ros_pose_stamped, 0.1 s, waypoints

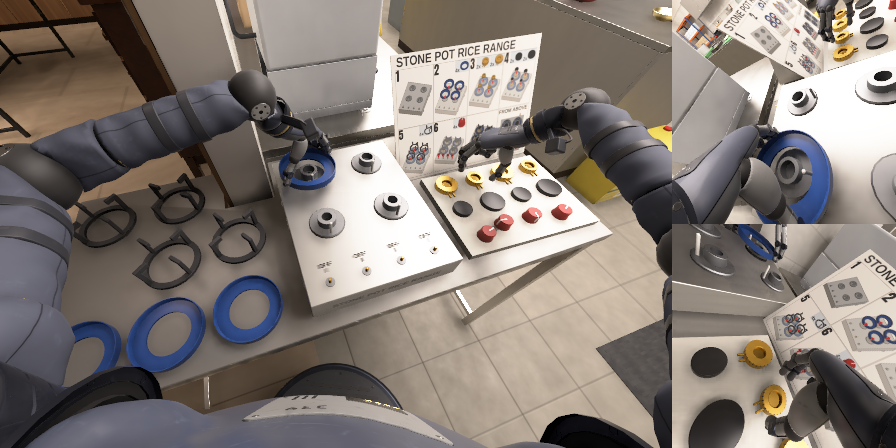R 656 -313 54, 0 0 -100, 45 89 0, 60, tips 15 10 124, 24 85 126, 6 85 125, -10 40 66, -21 39 60. L 577 113 104, -7 4 -100, -85 52 8, 96, tips 16 25 117, 21 -116 118, 4 -115 121, -13 -110 120, -28 -105 102. Base. Camera 123 7 526, 58 5 -82, 9 -100 0
right_pose: {position: {x: 0.6564, y: -0.3128, z: 0.0539}, orientation: {x: -0.232, y: -0.973, z: 0.000, w: 0.002}}
right_gripper: {position: 0.0599}
right_thumb: {thumb_x: 0.0152, thumb_y: 0.0098, thumb_z: 0.1243}
right_index: {index_x: 0.0238, index_y: 0.0847, index_z: 0.1256}
right_middle: {middle_x: 0.0058, middle_y: 0.0845, middle_z: 0.1254}
right_ring: {ring_x: -0.0098, ring_y: 0.0400, ring_z: 0.0660}
right_little: {little_x: -0.0214, little_y: 0.0386, little_z: 0.0596}
left_pose: {position: {x: 0.5769, y: 0.1131, z: 0.1037}, orientation: {x: 0.487, y: -0.872, z: -0.035, w: 0.022}}
left_gripper: {position: 0.0960}
left_thumb: {thumb_x: 0.0162, thumb_y: 0.0248, thumb_z: 0.1169}
left_index: {index_x: 0.0209, index_y: -0.1162, index_z: 0.1183}
left_middle: {middle_x: 0.0044, middle_y: -0.1155, middle_z: 0.1206}
left_ring: {ring_x: -0.0128, ring_y: -0.1102, ring_z: 0.1199}
left_little: {little_x: -0.0282, little_y: -0.1053, little_z: 0.1016}
base: {forward: 0.0000, left: 0.0000, turn_left: 0.000}

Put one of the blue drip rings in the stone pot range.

right_pose: {position: {x: 0.6556, y: -0.3129, z: 0.0546}, orientation: {x: -0.232, y: -0.973, z: 0.000, w: 0.002}}
right_gripper: {position: 0.0598}
right_index: {index_x: 0.0237, index_y: 0.0849, index_z: 0.1256}
right_middle: {middle_x: 0.0058, middle_y: 0.0843, middle_z: 0.1254}
right_ring: {ring_x: -0.0100, ring_y: 0.0402, ring_z: 0.0669}
right_little: {little_x: -0.0207, little_y: 0.0385, little_z: 0.0601}
left_pose: {position: {x: 0.5772, y: 0.1141, z: 0.0964}, orientation: {x: 0.487, y: -0.872, z: -0.040, w: 0.020}}
left_thumb: {thumb_x: 0.0134, thumb_y: 0.0076, thumb_z: 0.1230}
left_index: {index_x: 0.0208, index_y: -0.1010, index_z: 0.1243}
left_middle: {middle_x: 0.0041, middle_y: -0.1069, middle_z: 0.1229}
left_ring: {ring_x: -0.0120, ring_y: -0.1064, ring_z: 0.1210}
left_little: {little_x: -0.0282, little_y: -0.1057, little_z: 0.1011}
base: {forward: 0.0001, left: 0.0000, turn_left: 0.000}
